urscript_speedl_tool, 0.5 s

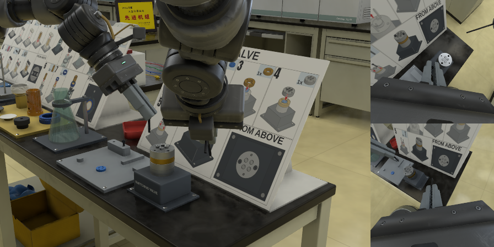R 37 245 676, 11 71 70, 99 0 -14, 3. L -72 269 875, 62 77 -18, -28 0 -96, 7. Base. Camera 423, 0 32 95, 100 0 0

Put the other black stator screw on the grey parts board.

speedl(in_tool([0.000, 0.000, 0.000, 0.00, 0.00, 0.00]), a=5) # right
rq_move(255) # right
speedl(in_tool([-0.110, -0.114, -0.041, 0.45, 0.00, -0.54]), a=5) # left
rq_move(255) # left
set_base([0.000, 0.000, 0.000])
